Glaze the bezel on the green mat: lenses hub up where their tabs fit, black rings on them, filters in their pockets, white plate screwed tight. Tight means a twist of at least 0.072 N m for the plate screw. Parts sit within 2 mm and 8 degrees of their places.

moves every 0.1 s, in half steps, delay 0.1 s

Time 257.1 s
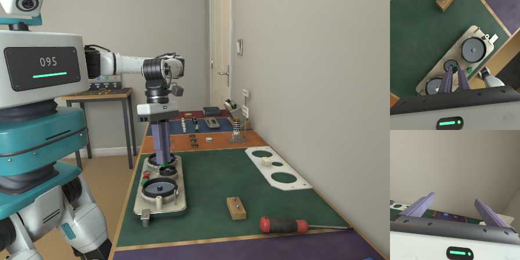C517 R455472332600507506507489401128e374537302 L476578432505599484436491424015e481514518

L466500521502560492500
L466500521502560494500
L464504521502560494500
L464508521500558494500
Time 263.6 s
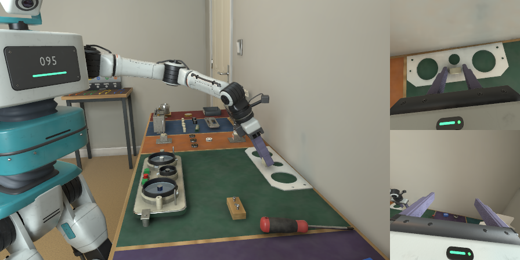C517 R455472332600507506506489401128e374537302 L563593462547588505511500401048e482520513

hold
L500500502500500500478
hold
L500500500
hold
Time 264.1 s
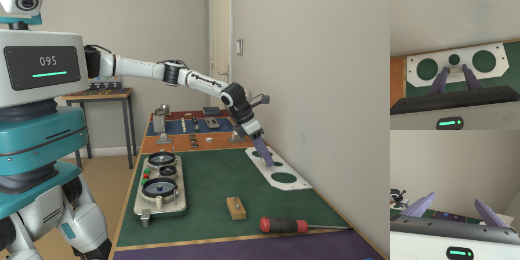C517 R455472332600507506506489401128e374537302 L563593462547588505510500401042e482520513

hold
hold
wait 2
L498476498
L494450498
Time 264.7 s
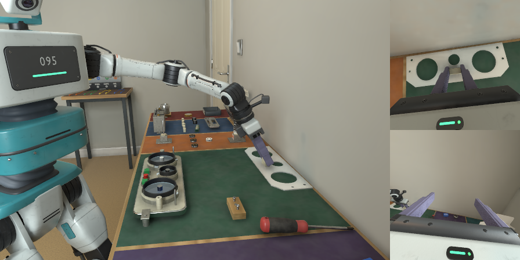C517 R455472332600507506507489401128e374537302 L563591461547588505510500401035e482520513

L478428495
L456420487
L429436478
L409464470
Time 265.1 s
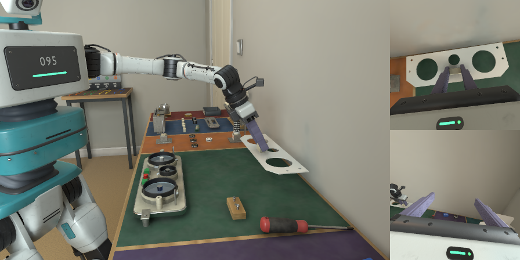C517 R455472332600507506507489401128e374537302 L556577459547588505510500401035e481515517

L397484468
L395496468500502502500e494496512
L393502467e498494506
L393502467
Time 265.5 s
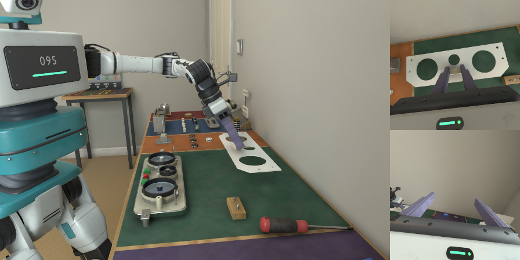C517 R455472332600507506507489401128e374537303 L531574451547588504509500400035e479513521

L393500467
L391500467
L391502467
L393502467
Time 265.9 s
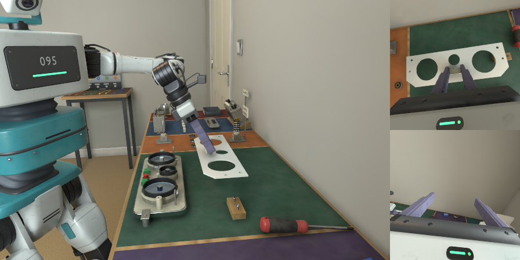C517 R455472332600507506507489401128e374537303 L508574444547588504510500400035e481515516

L393502467
L391502465e524488429
L393502465e526462415
L399500468e522450407
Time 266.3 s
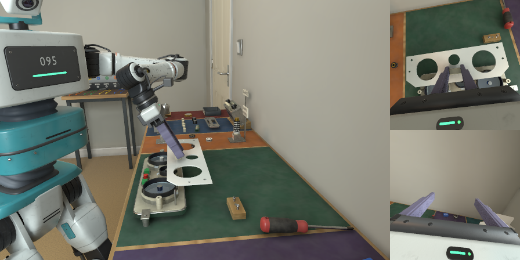C517 R455472332600507506506489401128e374537302 L484574436547588504509500400035e486512501

L419500476e512458416
L444500483e507470438
L470500491e501482466
L490500496
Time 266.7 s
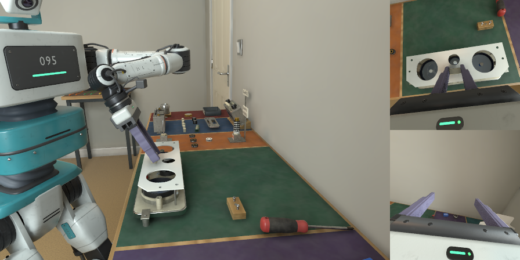C517 R455472332600507506506489401128e374537303 L471574432547588504510500400035e488506486

hold
hold
L500510500e500498498
L500520500e500498496
L500518500498500498500e500490494
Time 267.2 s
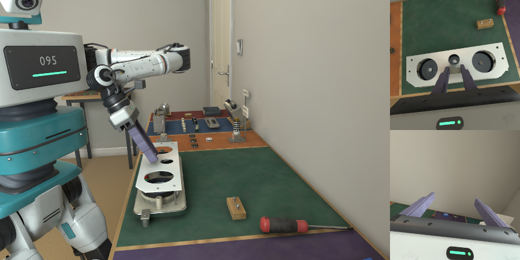C517 R455472332600507506506489401128e374537302 L471576432547588504510500400035e488505486

L500514500e500492496
L500514500e500496496
L500514500e500506498
L500508500e500502498
